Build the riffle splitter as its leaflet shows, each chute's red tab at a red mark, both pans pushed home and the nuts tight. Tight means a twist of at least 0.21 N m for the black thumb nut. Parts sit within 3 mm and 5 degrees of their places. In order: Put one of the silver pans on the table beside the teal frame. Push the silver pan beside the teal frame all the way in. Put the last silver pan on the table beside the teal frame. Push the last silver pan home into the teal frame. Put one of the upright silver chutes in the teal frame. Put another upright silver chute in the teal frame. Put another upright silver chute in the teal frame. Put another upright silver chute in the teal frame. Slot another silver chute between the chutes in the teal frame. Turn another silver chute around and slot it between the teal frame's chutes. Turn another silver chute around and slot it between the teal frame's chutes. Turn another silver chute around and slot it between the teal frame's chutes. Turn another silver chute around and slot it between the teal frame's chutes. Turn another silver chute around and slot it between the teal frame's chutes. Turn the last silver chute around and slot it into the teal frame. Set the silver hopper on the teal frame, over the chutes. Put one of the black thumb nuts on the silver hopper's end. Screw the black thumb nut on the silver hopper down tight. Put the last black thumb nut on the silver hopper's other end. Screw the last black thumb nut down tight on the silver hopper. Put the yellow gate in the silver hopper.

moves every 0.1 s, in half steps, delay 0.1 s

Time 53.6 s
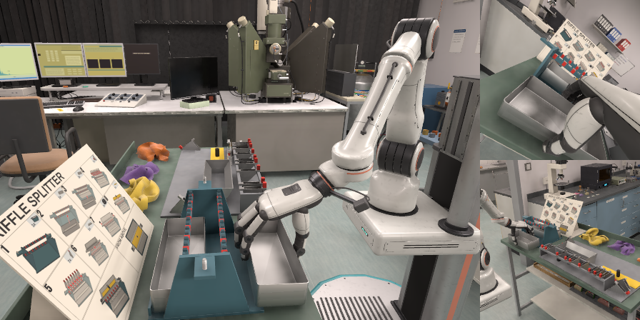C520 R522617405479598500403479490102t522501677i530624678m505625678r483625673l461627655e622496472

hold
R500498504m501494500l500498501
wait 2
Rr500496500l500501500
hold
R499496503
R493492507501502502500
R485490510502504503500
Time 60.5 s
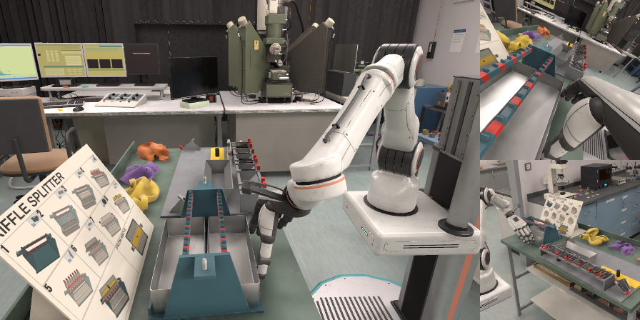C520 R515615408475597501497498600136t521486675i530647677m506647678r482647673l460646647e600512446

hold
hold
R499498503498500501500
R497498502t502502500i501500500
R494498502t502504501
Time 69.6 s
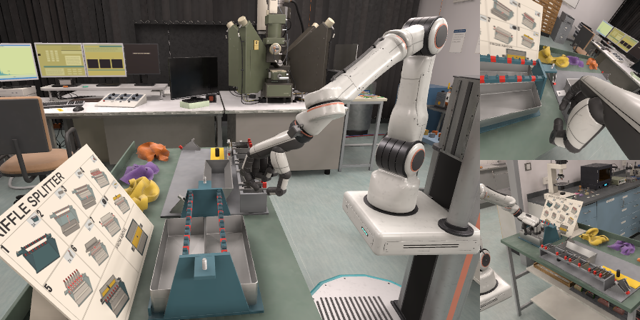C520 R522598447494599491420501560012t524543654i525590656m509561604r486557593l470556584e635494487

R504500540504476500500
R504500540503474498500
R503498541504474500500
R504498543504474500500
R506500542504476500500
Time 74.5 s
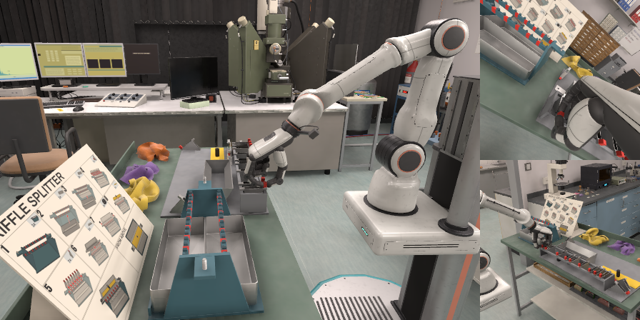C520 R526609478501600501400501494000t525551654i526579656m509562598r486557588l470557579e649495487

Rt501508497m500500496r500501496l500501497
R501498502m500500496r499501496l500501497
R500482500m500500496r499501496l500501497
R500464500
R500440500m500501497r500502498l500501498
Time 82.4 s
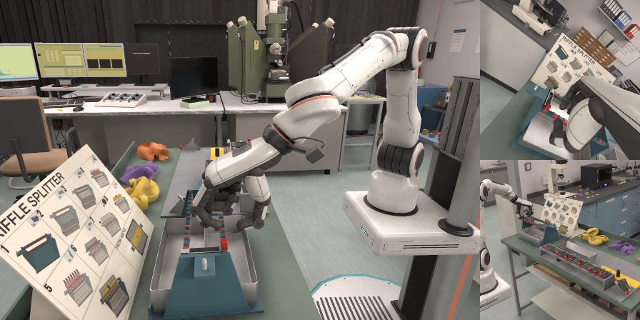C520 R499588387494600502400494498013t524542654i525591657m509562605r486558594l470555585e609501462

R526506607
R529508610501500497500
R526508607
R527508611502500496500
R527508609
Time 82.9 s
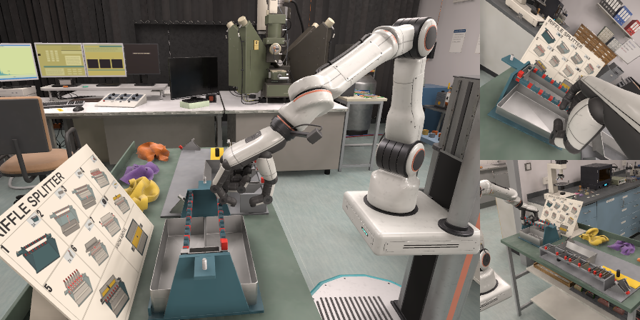C520 R507591417495600500400495496013t524542654i525591657m509562605r486558594l470555585e624495479

R526506607501498497500
R527506609501498497500
R526508610500500496500
R526510610
R526510607502500496500
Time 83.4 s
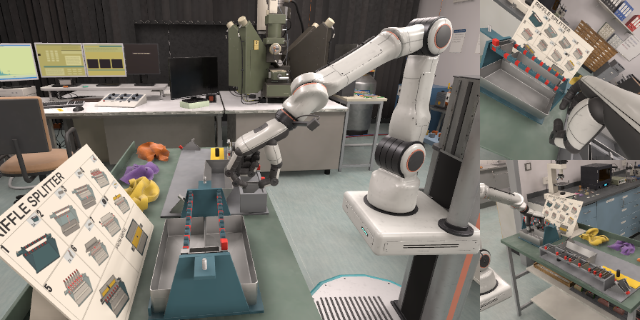C520 R514593446497600499400497495013t524542654i525591657m509562605r486558594l470555585e640494488

R526510607
R525512605501498497500
R525516605
R524518599
R521518587502500496500
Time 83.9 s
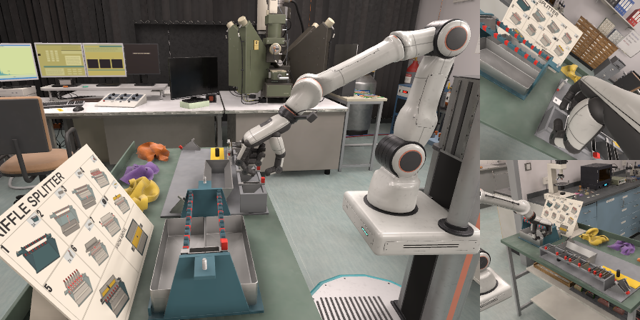C520 R522597474499600498400499494013t524542654i525591657m509562605r486558594l470555585e651496487

R514522558
R507526529
R502518511
hold
hold
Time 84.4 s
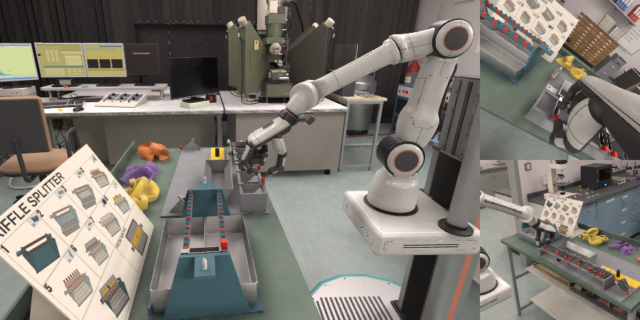C520 R525602488501600498400501494013t524542654i525591657m509562605r486558594l470555585e651496484

hold
hold
hold
R499500498
hold
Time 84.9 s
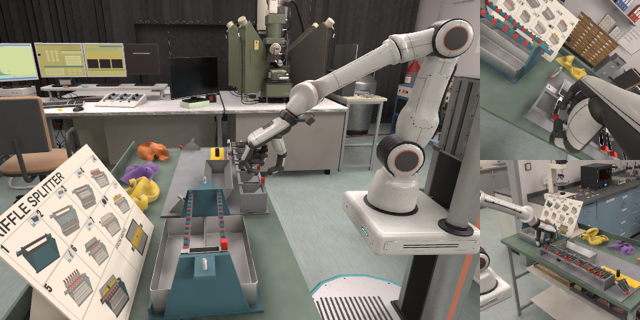C520 R525602488501600498400501494013t524542654i525591657m509562605r486558594l470555585e651496484

hold
hold
R500512500501500502500
R500526500
R500532500503500501500
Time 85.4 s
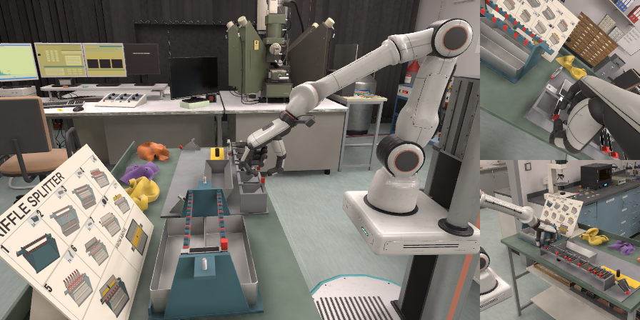C520 R525604488500600499400500494013t524542654i525591657m509562605r486558594l470555585e650496484

R500526500
R502514499
hold
hold
R501500502t500503500i500497500
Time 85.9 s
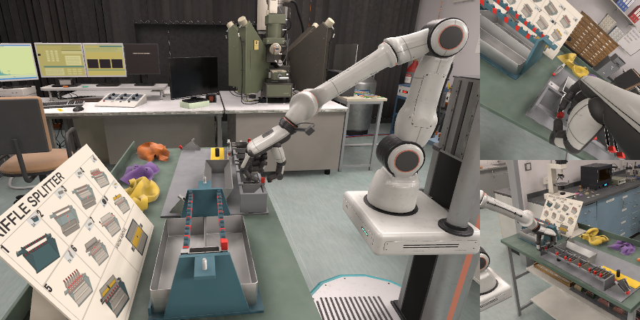C520 R525609487500600500400500494013t524542654i525591657m509562605r486558594l470555585e648495485

Rt500505500i500495500
R500500500i500495500
Ri501495500
Rt500502501i501495500
Ri501495500
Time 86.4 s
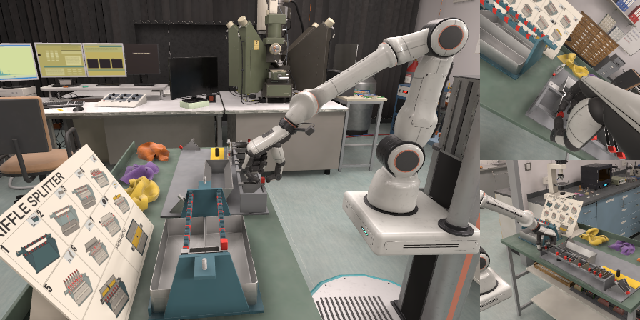C520 R525609487500600500400500494005t525547654i526585657m509562605r486558594l470555585e648495485

Rt500503500i500495500
Rt500504500i500495500
Rt500505500i500494500
Rt500501499i500498499
Rt501504497i501495497m500500497r500500497l501500497
Rt501508495i502492494m500499495r500500496l501501496
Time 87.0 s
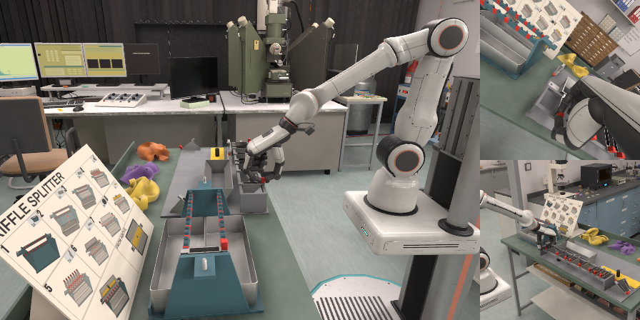C520 R525609487500600500400500494000t524550656i526579658m509562605r486558594l470555585e648495485

Rr500500496
Rt501509496i502491496m500500495r500500496l501501496
Rm500500495r499500496
Rm500500496r499500496l500501497
Rm500500496r500501496l500501497
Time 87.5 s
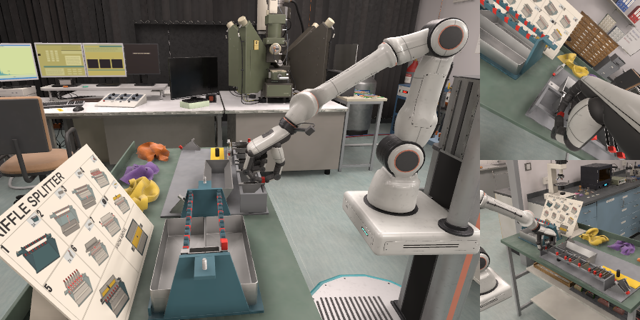C520 R525609487500600500400500494000t525550654i527578657m509562597r486558587l470557579e648495485

R501496502m500500496r500501496l500501497
R501482502m500500496r500501496l500501497
R500462500m500501497r500501497l500501497
R500440500
R498422497m500502498r499502498
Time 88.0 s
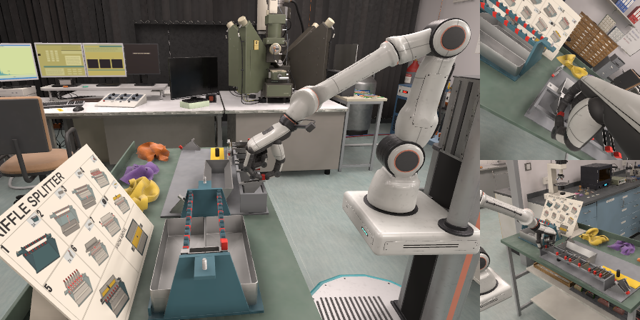C520 R525605488500600500400500494000t524551654i527578657m509562591r486559581l469559574e650496485

R495416482
R489418462500500500500
R484424442
R480434425
R477444413498498501500
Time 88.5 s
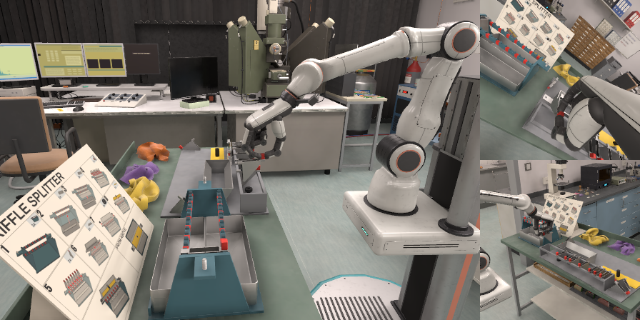C520 R522584480499600501400499494000t524551654i527578657m509564589r485560580l469559573e656497486

R475456406
R474466400499498503500
R474478400
R474484398
R474490398497500502500
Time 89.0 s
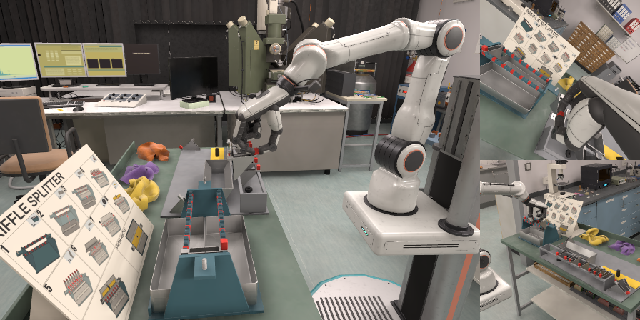C520 R515573454498600502400498493000t524551654i527578657m509564589r485560580l469559573e647495490

R474492398496498505500
R475494399
R474494398
R474496398498500504500
R472496399
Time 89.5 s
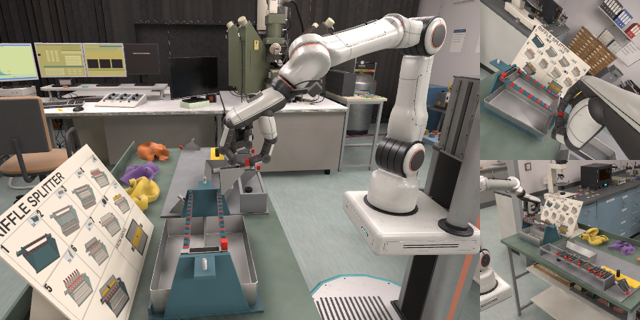C520 R507571426496600501400497493000t524551654i527578657m509564589r485560580l469559573e631494484

R474496398498498504500
R474494400
R475494399498498504500
R477498410
R480502422t503508497i501491495r500501499
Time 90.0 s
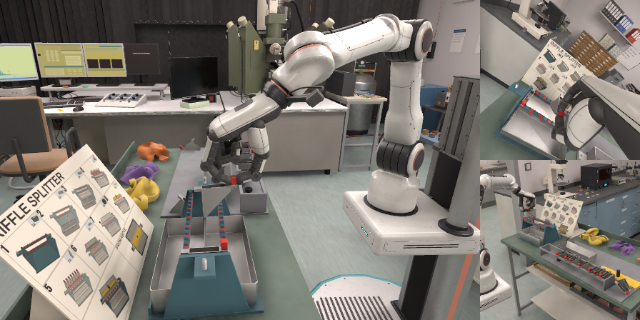C520 R500570397494600502400494492000t524551654i527578657m509564589r485560580l469559573e615498470

R488512453
R494520480
R499514498
hold
R502496503
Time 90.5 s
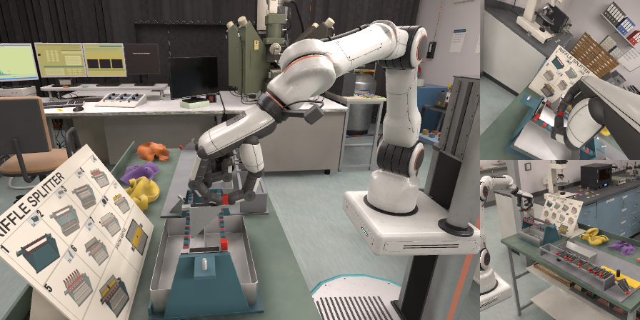C520 R496574385494600501401494492000t525551654i527578657m509564589r486561579l469559572e609502462

hold
R501496502499500503500
hold
R504500502500502500500
R504502502502504499500
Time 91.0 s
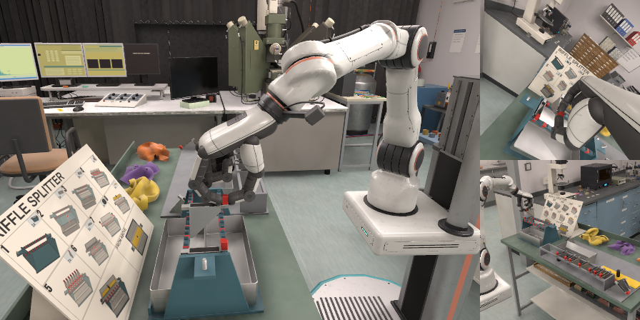C520 R496574385492600501401492492000t525551654i527578657m509564589r486561579l469559572e609501463

R502504503503506501500
R502502503
R501506502
R501514502
R501526502
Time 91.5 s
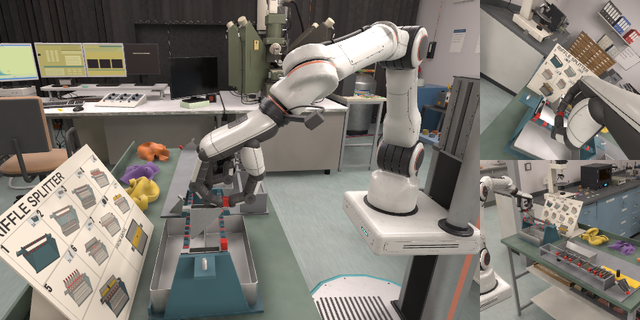C520 R496575385492600502400493495000t525551654i527578657m509564589r486561579l469559572e609502462

R501534502
R499540503
R499542503500500500500
R498538501
R497530502
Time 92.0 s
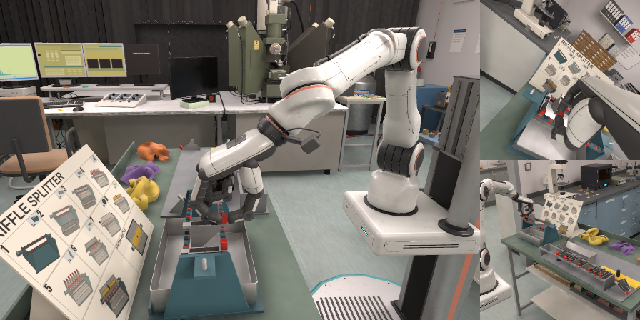C520 R496585385493600503400493495000t525551654i527578657m509564589r486561579l469559572e607503460

R497522502
R498514501
R501510502
R501508502
R501506502
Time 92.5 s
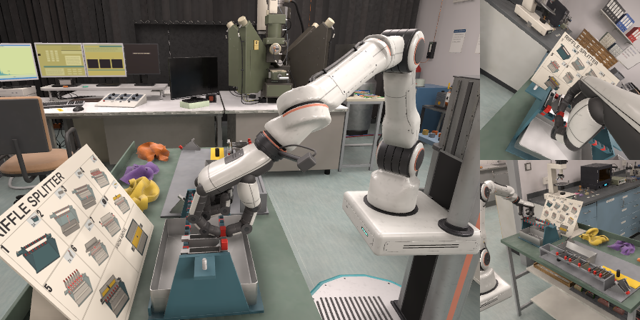C520 R495592385493600503400493495000t525551654i527578657m509564589r486561579l469559572e606504459

hold
hold
Rt501506498i501493496
Rt500502499i500498499
Rt500499500i500501500
Rt500499500i500501500
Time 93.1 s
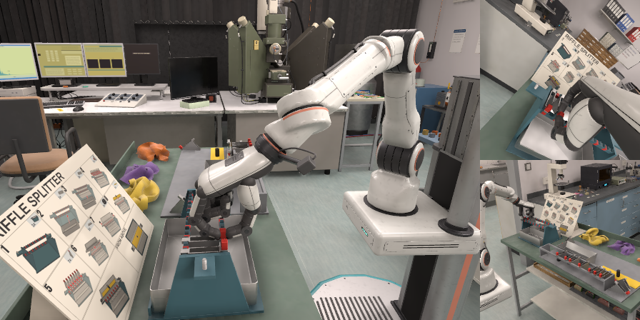C520 R495593385493600503400493495000t525550654i526579657m509564589r486561579l469559572e606504459

Rt500498500i500502500
Rt501498500i500502500
Rt500494501i499507500m500499502r500499502l500499502
Rt500493500i499510499m500499508r500496504l501498505
Rt500496500i499507500m500497510r500498508l500498504
Rt499500500i499503500m500499510r500499505l501498507
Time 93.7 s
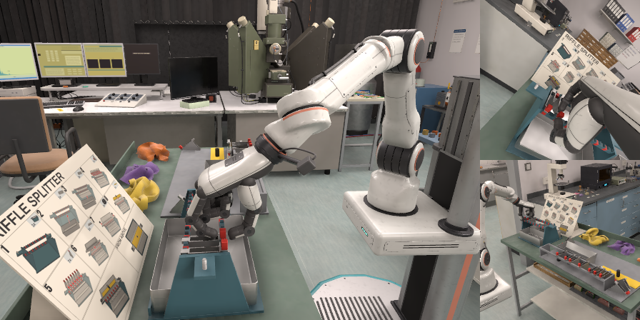C520 R495593385493600503400493495010t525543655i525587657m509563593r486559582l469558575e606504459

R502496503t500501500m500500507r500500503
R502482503t500501500m500501505r500500503l501499506
R503466501l501500503
R503450501r500500503l501500502
R501444509501502502500r500500503
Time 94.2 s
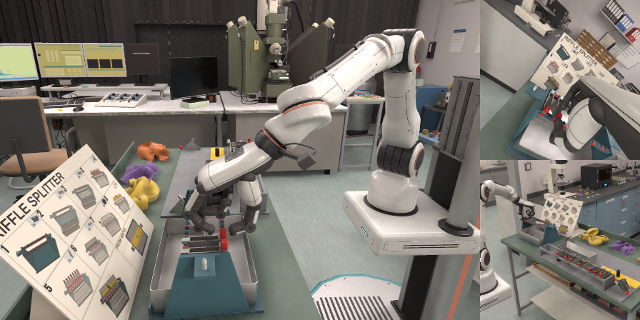C520 R495590385493600503400493495012t525543655i525590657m509562604r486558590l470555583e606503460

R488452541502504506500r500500503l500500501
R473468572503504508500
R466482591502506511500r500499501
R465490597504506514500
R465496597506506513500
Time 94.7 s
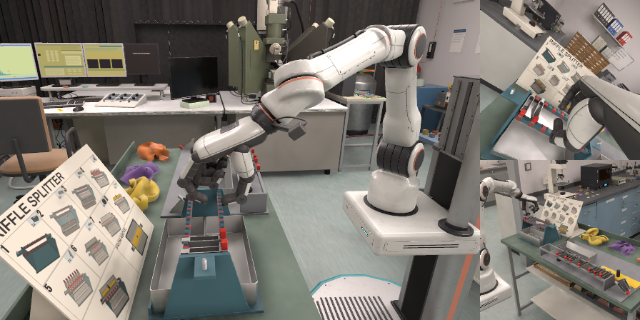C520 R490579398487599504401487498012t525543655i525590657m509562605r486557593l470555585e610500466

R465498597506508513500
R464500595506508513500
R464500595506506513500
R465498597505506511500
R464498599505506511500
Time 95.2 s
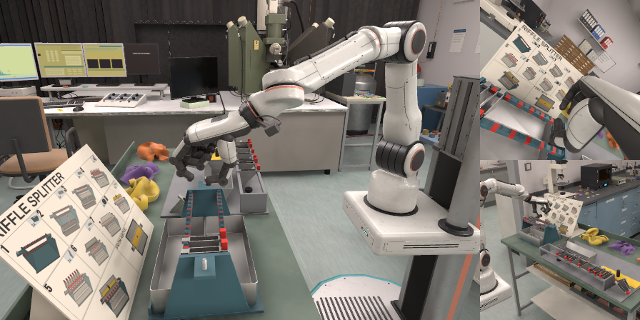C520 R479579424476597510403476503012t525543655i525590657m509562605r486557593l470555585e613498473

R463500598506506513500
R463502598506508513500
R465504597507508515500
R464512595507508515500
R467528588507508515500
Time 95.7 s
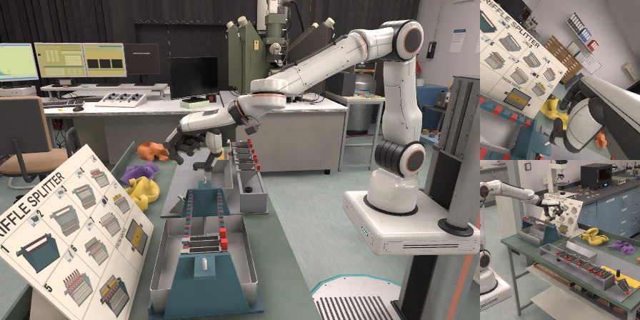C520 R468579451467593516406466507012t525543655i525590657m509562605r486557593l470555585e613497478

R470544579507506515500
R480570554507506510500
R489590531505506508500
R497590509504504509500
R501578502503502508500
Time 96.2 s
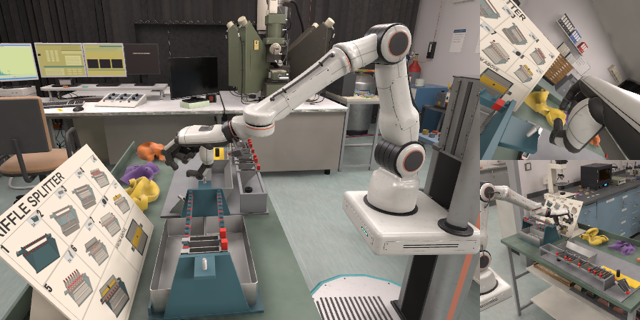C520 R461595469460589523410457510012t525543655i525590657m509562605r486557593l470555585e605500479

R503560498502502503500
R502538499501502502500
R503518501
hold
hold
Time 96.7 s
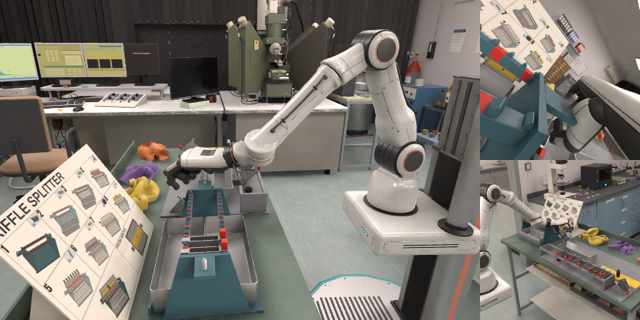C520 R461609469457587525412454511012t525543655i525590657m509562605r486557593l470555585e597503476

hold
Rt500499500
R503496501
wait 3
R504482502
R506464506500500500500
R515448516498496494500
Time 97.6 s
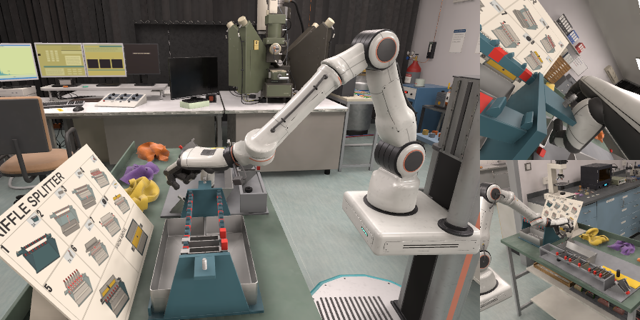C520 R461608469457587525412454511013t525542655i525590657m509562605r486557593l470555585e598503476

R524442530494494487500
R525444531491492487500
R522454526493492490500
R521460525495494489500
R521462525495496489500
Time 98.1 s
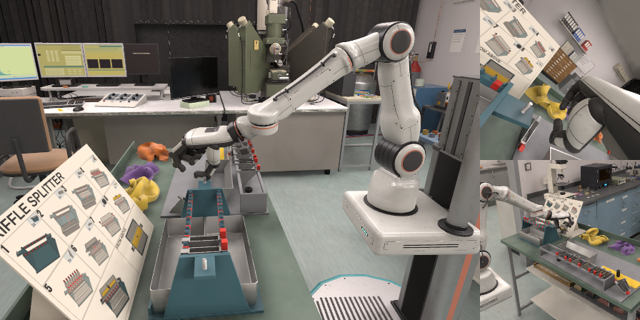C520 R466595475463591518408462508013t525542655i525590657m509562605r486557593l470555585e610498482

R520462523496496491500
R520466523496496491500
R517468520496494491500
R517468520496494491500
R517468520496496491500
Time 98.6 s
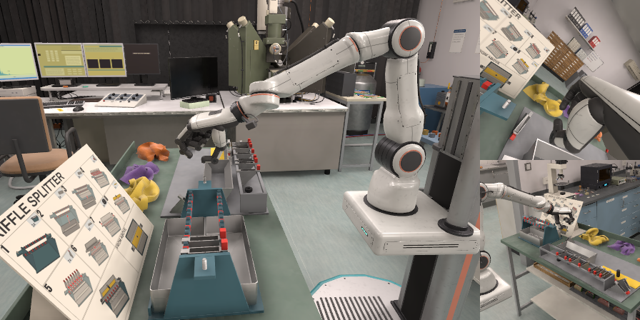C520 R472585480471595513405470505013t525542655i525590657m509562605r486557593l470555585e618496485

R521466522496496491500
R522460524495494489500
R524456525496494486500
R526454529496492486500
R531444537494490483500
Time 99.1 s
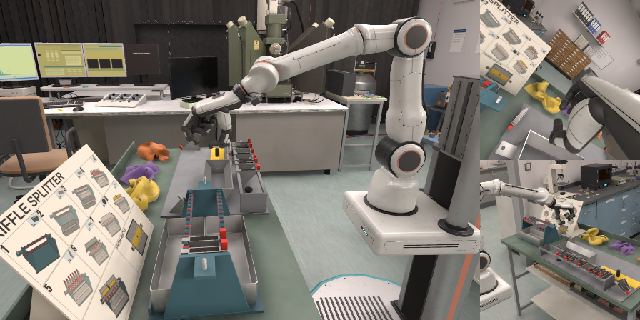C520 R477575486480598508402479501013t525542655i525590657m509562605r486557593l470555585e624495486

R537430543493490478500
R537426543493488478500t500501500
R533438536495490482500
R526456529497494485500
R517472520497496488500
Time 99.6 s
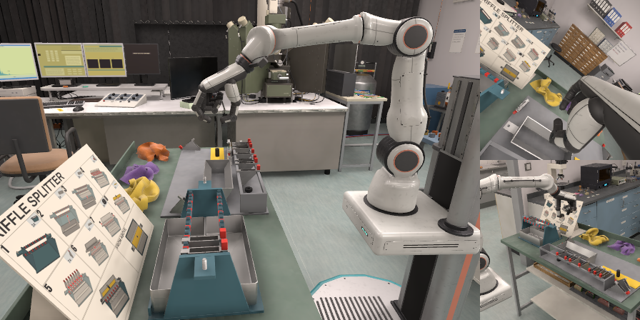C520 R487559495495600502400495492012t525543655i525590657m509562605r486557593l470555585e625495488

R509488511
hold
hold
R501500502502500499500
hold
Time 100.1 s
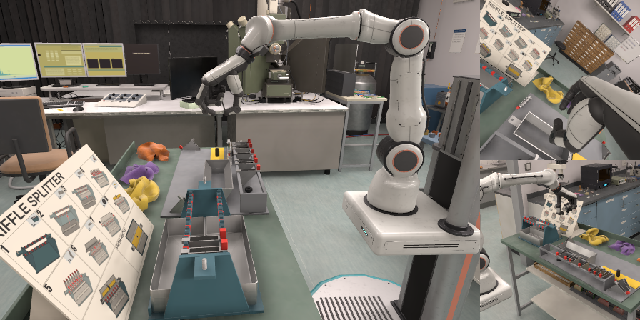C520 R489555498500600500400500490012t525543655i525590657m509562605r486557593l470555585e624495488

hold
hold
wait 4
R499488498498500501500
R497484495498500504500
R490518488494502509500
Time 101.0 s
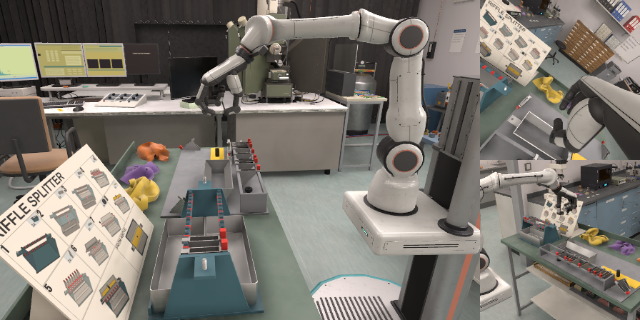C520 R489555498500600500400500490012t525543655i525590657m509562605r486557593l470555585e623495488

R481564481490504514500
R476594477488506515500
R475600473488506518500
R477594472488506518500
R479588475488506518500
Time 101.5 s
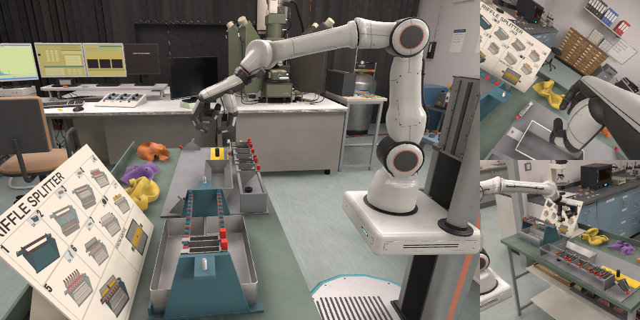C520 R483571492489599492401488494012t525543655i525590657m509562605r486557593l470555585e623495488

R480576480489506519500
R485560484491506515500
R487546487492504513500
R490536488493504512500
R491534489495504510500
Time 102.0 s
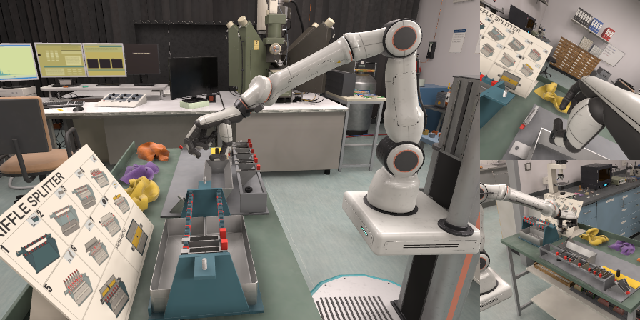C520 R477589486476596484403475500012t525543655i525590657m509562605r486557593l470555585e618496489

R490530488497502509500
R486528485495502508500
R484528482494504509500
R484528482494504509500
R483530480495502508500
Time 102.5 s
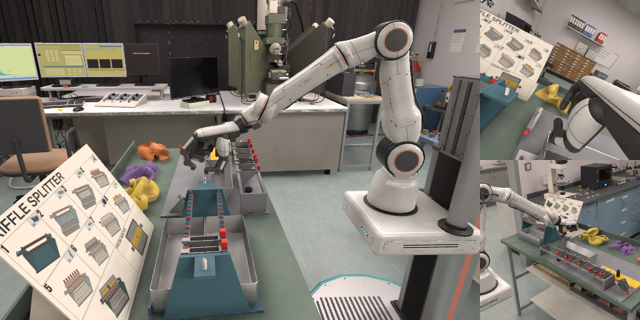C520 R472598482468593480405468503012t525543655i525590657m509562605r486557593l470555585e612497489

R479528478495502510500
R471522474493504514500
R465518468493506514500
R468518469493504514500
R479520478495504510500
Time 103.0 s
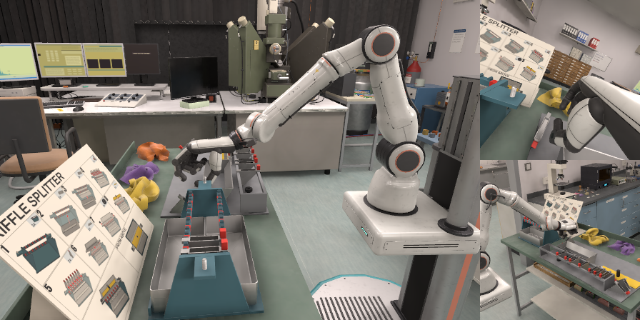C520 R464606474459588477409460508012t525543655i525590657m509562605r486557593l470555585e603500488

R488520489497502507500
R497510495
hold
R503498501
hold
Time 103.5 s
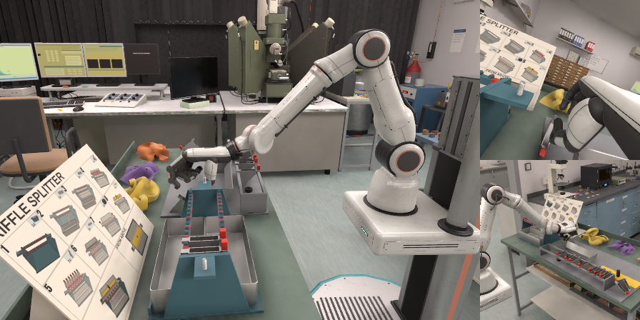C520 R461610471454585475411455510012t525543655i525590657m509562605r486557593l470555585e597503487

R500502500
R495510496500502500500
R488520493502504499500
R487522492503506501500
R491518494503504501500
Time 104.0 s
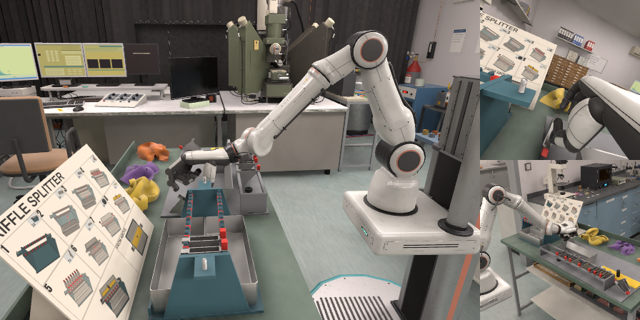C520 R459612470454586476411456512012t525543655i525590657m509562605r486557593l470555585e595504486

R496510498
Rt500499500
hold
Rt500503500i501496500
Rt500505500i501495500
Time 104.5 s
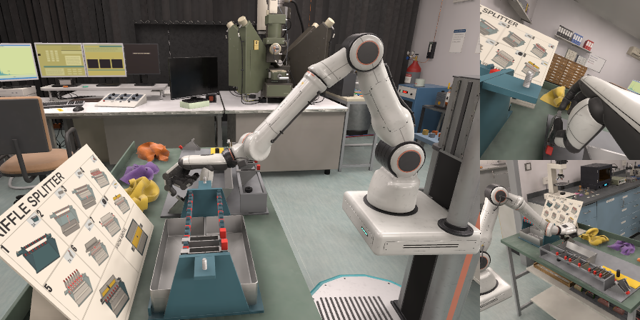C520 R458615469454586478411455513012t525543654i525590657m509562605r486557593l470555585e592505486

Ri501495500
Ri500495500
Rt500502500i500500499
Rt500503500
Rt500503500
Rt500504500
hold
